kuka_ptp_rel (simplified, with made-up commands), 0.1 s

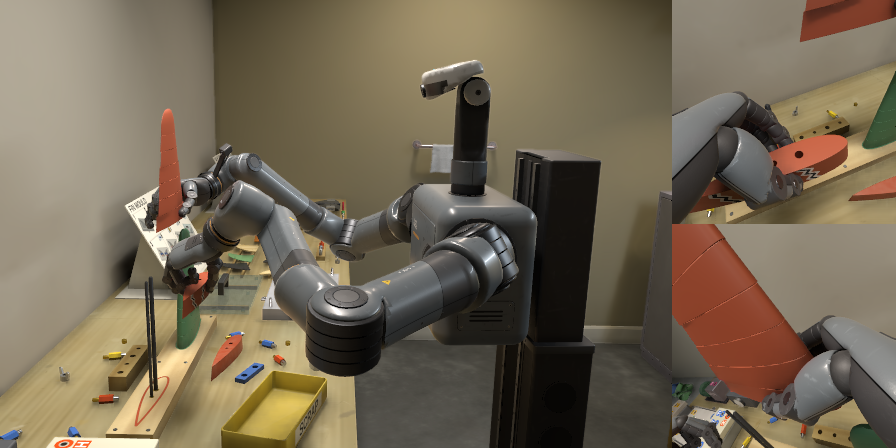R joints 31 55 0 107 95 -59 51, 622 -190 341, -2 92 -39, 100 4 4, 25, tips 20 27 125, 26 69 124, 6 69 123, -17 94 121. L joints 63 59 -52 127 57 -69 86, 546 -1 241, -3 -42 -91, -100 8 -1, 27, tips 17 -25 123, 25 -68 125, 6 -68 124, -14 -43 56. Torso joints 595. Base. Camera 363 1148 610, -6 -98 -21, -100 6 2

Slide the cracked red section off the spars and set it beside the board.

R: PTP_REL {A1 -0.04, A2 0.01, A3 0.05, A4 0.02, A5 0.03, A6 -0.01, A7 -0.02}
R: GRIP(10.3)
L: PTP_REL {A1 -2.61, A2 -0.48, A3 -1.93, A4 0.47, A5 -4.04, A6 1.67, A7 0.29}
L: GRIP(11.7)
